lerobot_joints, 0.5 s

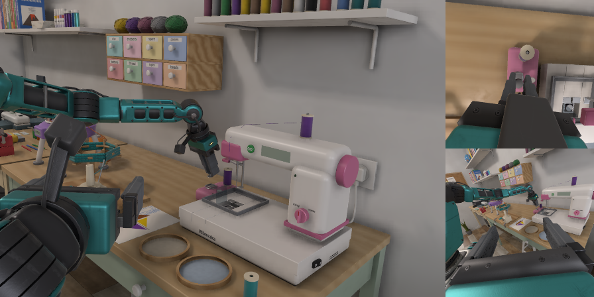R joints 24 20 0 107 -73 88 -48, 414 -98 305, -3 100 -7, 100 3 -2, 94. L joints 57 57 -46 48 -123 68 -156, 552 617 108, 32 24 -92, 61 -79 0, 19. Torso joints 178. Camera 555 -526 470, 2 97 -25, 100 -1 4
{"right_j1.pos": 24.2, "right_j2.pos": 20.0, "right_j3.pos": -0.1, "right_j4.pos": 107.3, "right_j5.pos": -72.7, "right_j6.pos": 88.2, "right_j7.pos": -48.3, "right_grip.pos": 100, "left_j1.pos": 56.6, "left_j2.pos": 56.7, "left_j3.pos": -45.7, "left_j4.pos": 48.4, "left_j5.pos": -122.6, "left_j6.pos": 67.6, "left_j7.pos": -155.6, "left_grip.pos": 20, "t1.pos": 178.3}

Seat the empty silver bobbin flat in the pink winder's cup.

{"right_j1.pos": 24.3, "right_j2.pos": 20.0, "right_j3.pos": -0.1, "right_j4.pos": 107.3, "right_j5.pos": -72.6, "right_j6.pos": 88.2, "right_j7.pos": -48.3, "right_grip.pos": 100, "left_j1.pos": 57.6, "left_j2.pos": 55.3, "left_j3.pos": -46.0, "left_j4.pos": 45.2, "left_j5.pos": -123.1, "left_j6.pos": 66.4, "left_j7.pos": -157.0, "left_grip.pos": 15, "t1.pos": 178.2}
